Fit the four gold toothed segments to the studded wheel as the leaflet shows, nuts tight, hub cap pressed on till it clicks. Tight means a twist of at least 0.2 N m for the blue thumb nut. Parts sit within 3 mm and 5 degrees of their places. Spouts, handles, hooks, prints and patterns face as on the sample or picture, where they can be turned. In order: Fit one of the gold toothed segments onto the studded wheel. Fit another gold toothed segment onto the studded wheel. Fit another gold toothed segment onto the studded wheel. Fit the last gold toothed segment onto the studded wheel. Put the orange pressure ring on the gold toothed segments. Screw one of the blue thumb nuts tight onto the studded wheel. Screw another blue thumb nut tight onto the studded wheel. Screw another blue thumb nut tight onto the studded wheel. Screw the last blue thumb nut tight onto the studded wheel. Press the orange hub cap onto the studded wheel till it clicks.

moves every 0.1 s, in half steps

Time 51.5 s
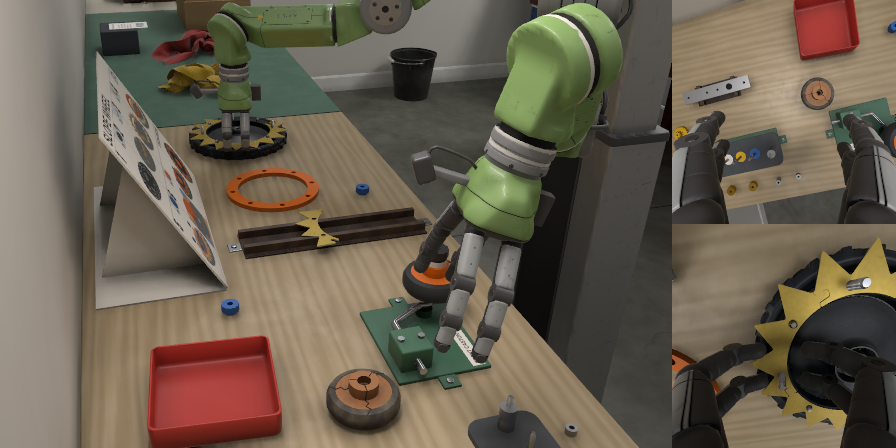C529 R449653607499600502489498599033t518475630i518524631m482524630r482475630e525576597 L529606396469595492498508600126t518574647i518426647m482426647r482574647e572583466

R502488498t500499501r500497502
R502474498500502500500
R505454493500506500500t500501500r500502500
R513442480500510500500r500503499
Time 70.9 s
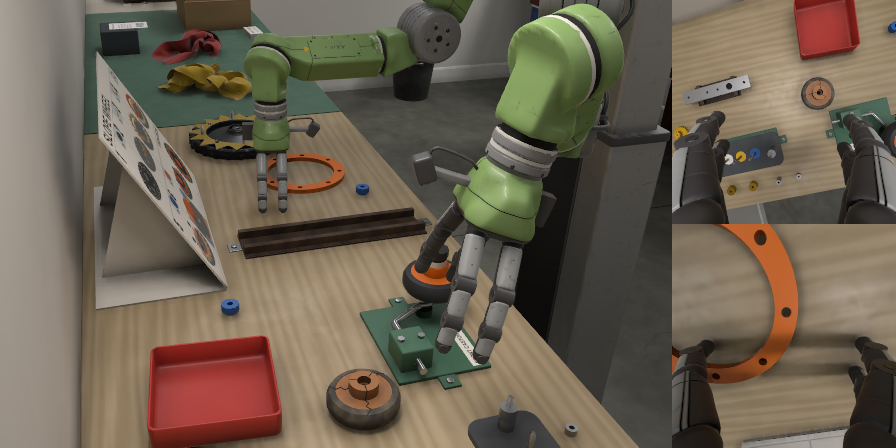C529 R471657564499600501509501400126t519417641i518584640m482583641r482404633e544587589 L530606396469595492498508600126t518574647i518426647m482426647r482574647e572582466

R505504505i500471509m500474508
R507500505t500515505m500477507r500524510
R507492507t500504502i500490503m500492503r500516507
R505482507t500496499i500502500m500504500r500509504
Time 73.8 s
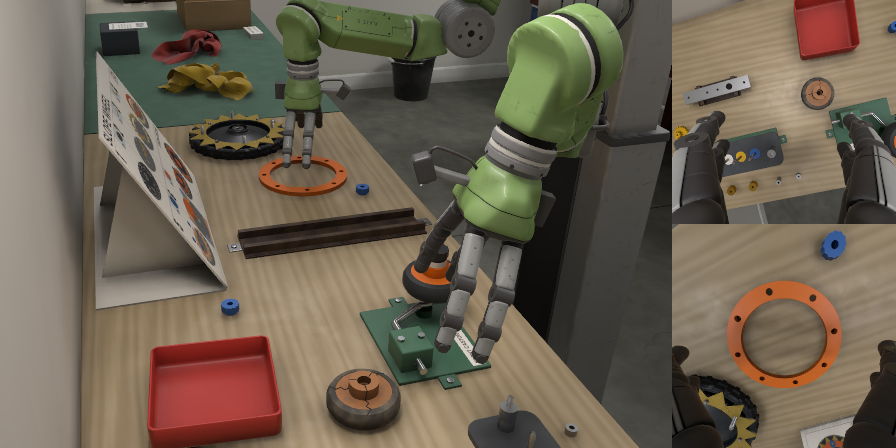C529 R486643581500600500490500400126t519400627i518601630m482601629r482398629e561586594 L529606396469595492498508600126t518574647i518426647m482426647r482574647e572583466

hold
hold
hold
hold
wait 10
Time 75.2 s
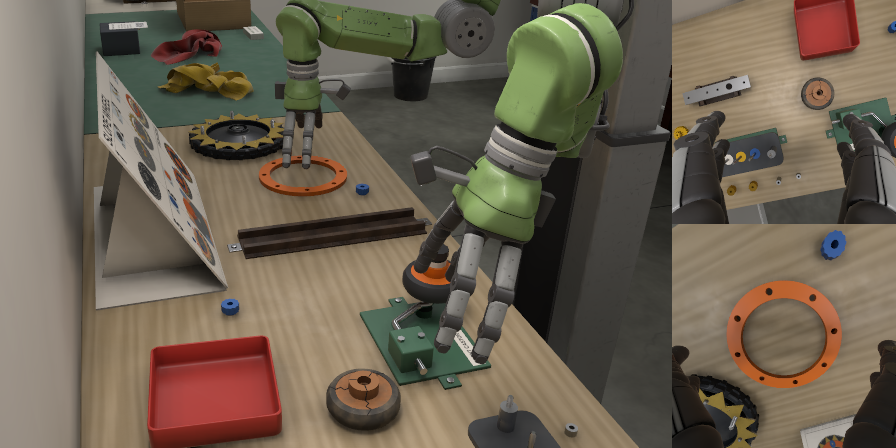C529 R486643581500600500490500400126t519400627i518601630m482601629r482398629e561586594 L529606396469595492498508600126t518574647i518426647m482426647r482574647e572583466

R502514502
R500530502
R500542502498500502500
R500548502
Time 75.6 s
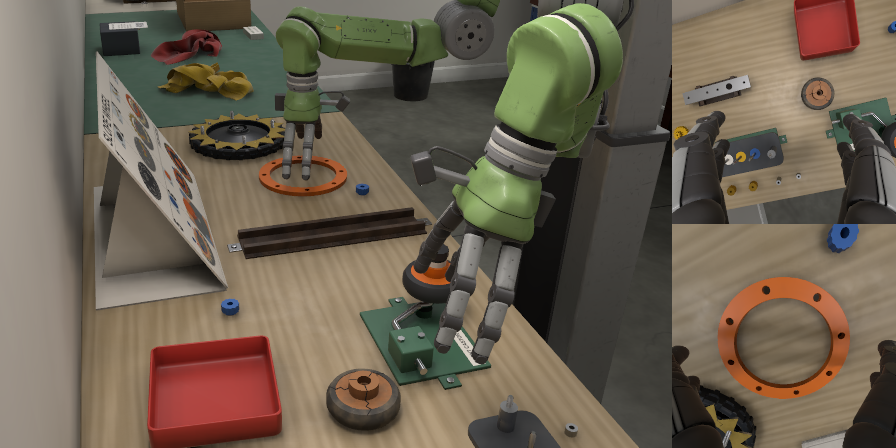C529 R486651581500600500490500400126t519400627i518601630m482601629r482398629e561587594 L529606396469595492498508600126t518574647i518426647m482426647r482574647e572583466

R502546502
R502538502
R502526500
R502518502
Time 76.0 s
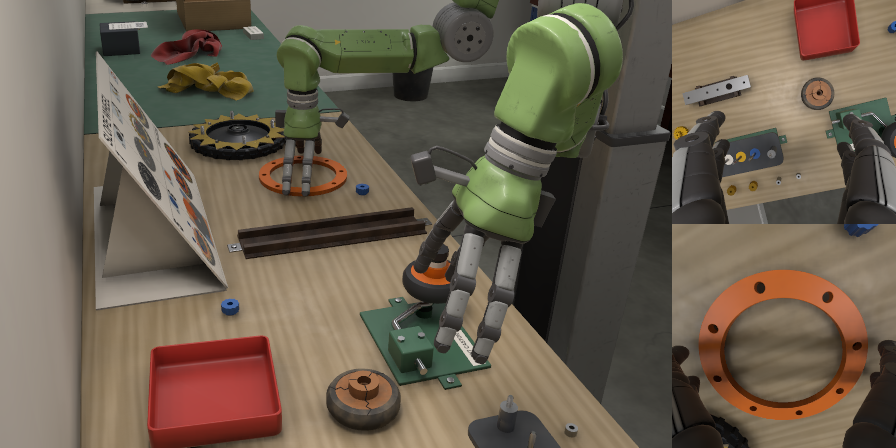C529 R486658580500600500490500400126t519400627i518601630m482601629r482398629e561588593 L529606396469595492498508600126t518574647i518426647m482426647r482574647e572583466

R502508502
hold
hold
Rt500503503i500497502m500497502r500503502
Rt500509508i500490506m500490506r500510506
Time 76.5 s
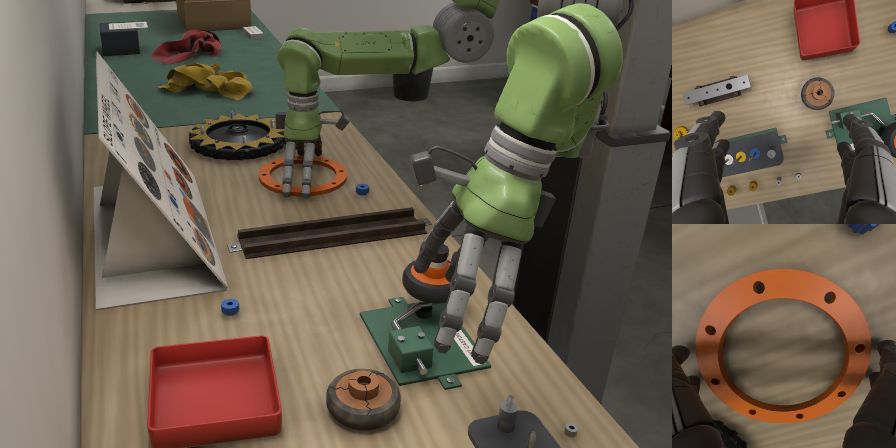C529 R486659581500600499490499400126t519401628i518600630m482600630r482400630e561588594 L529606396469595492498508600126t518574647i518426647m482426647r482574647e572583466

Rt500512510i500487508m500487508r500513508
Rt500512509i500487508m500487508r500513508
Rt500502501i500499500m500499500r500501501
Rt500505503i500494504m500494504r500506504
Rt500509504i500487507m500488507r500513507
Rt500512506i500482509m500483509r500518509
